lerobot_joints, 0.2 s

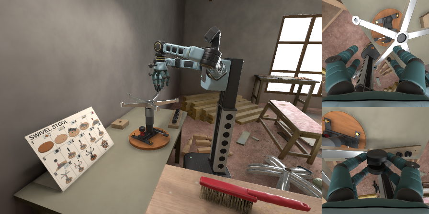R joints 94 1 -86 68 -88 98 -11, 488 44 370, -2 -5 -100, -22 -97 5, 36, tips 20 -23 129, 19 29 131, -19 25 131, -19 -20 129. L joints 136 63 -120 98 -69 99 -17, 456 342 472, 0 0 -100, 67 -74 0, 75, tips 19 46 131, 19 -45 131, -19 -46 132, -19 45 131. Torso joints 732. Base. Camera 384 1358 670, 6 -94 -34, -100 -7 2
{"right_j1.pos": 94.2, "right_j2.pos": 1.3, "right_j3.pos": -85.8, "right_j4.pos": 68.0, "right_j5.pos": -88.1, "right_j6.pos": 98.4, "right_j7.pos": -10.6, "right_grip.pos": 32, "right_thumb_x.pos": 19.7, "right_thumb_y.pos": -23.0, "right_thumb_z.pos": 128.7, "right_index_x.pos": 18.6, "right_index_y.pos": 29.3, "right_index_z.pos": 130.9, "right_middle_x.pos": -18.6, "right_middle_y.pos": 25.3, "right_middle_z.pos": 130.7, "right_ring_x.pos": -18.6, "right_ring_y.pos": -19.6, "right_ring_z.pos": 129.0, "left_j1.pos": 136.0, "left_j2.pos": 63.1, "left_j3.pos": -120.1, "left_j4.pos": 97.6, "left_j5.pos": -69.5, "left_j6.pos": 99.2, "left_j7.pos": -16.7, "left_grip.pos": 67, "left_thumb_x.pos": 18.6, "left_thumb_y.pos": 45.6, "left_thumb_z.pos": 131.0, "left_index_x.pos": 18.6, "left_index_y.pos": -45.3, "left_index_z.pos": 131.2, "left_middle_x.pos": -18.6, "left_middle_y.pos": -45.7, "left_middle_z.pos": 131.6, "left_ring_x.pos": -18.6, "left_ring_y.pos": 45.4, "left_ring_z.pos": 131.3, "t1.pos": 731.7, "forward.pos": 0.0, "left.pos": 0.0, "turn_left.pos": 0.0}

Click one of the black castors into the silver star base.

{"right_j1.pos": 95.2, "right_j2.pos": 0.8, "right_j3.pos": -85.0, "right_j4.pos": 67.1, "right_j5.pos": -87.3, "right_j6.pos": 99.4, "right_j7.pos": -10.8, "right_grip.pos": 19, "right_thumb_x.pos": 18.7, "right_thumb_y.pos": 4.3, "right_thumb_z.pos": 117.0, "right_index_x.pos": 18.6, "right_index_y.pos": -18.0, "right_index_z.pos": 105.4, "right_middle_x.pos": -18.1, "right_middle_y.pos": -18.3, "right_middle_z.pos": 105.7, "right_ring_x.pos": -18.6, "right_ring_y.pos": 17.7, "right_ring_z.pos": 106.7, "left_j1.pos": 136.1, "left_j2.pos": 63.1, "left_j3.pos": -120.1, "left_j4.pos": 97.9, "left_j5.pos": -69.5, "left_j6.pos": 99.2, "left_j7.pos": -16.5, "left_grip.pos": 67, "left_thumb_x.pos": 18.6, "left_thumb_y.pos": 45.9, "left_thumb_z.pos": 130.9, "left_index_x.pos": 18.6, "left_index_y.pos": -46.2, "left_index_z.pos": 131.1, "left_middle_x.pos": -18.6, "left_middle_y.pos": -46.6, "left_middle_z.pos": 131.5, "left_ring_x.pos": -18.6, "left_ring_y.pos": 45.9, "left_ring_z.pos": 131.1, "t1.pos": 732.0, "forward.pos": -0.2, "left.pos": -0.2, "turn_left.pos": 0.0}
